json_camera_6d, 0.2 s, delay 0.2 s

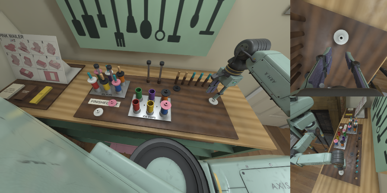R 384 -19 544, 0 62 78, 16 77 -61, 36. Base. Head 26 52. Camera 514, 0 -62 -79
{"arm": {"position": [0.384, -0.019, 0.544], "rotation": [0.987, -0.122, 0.101, 0.159, 0.773, -0.614], "gripper": 0.036}, "base": [0.000, 0.000, 0.000], "head": [0.454, 0.907]}

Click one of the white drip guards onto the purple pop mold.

{"arm": {"position": [0.424, -0.008, 0.555], "rotation": [0.987, -0.127, 0.096, 0.159, 0.774, -0.613], "gripper": 0.036}, "base": [0.000, 0.000, 0.000], "head": [0.453, 0.907]}
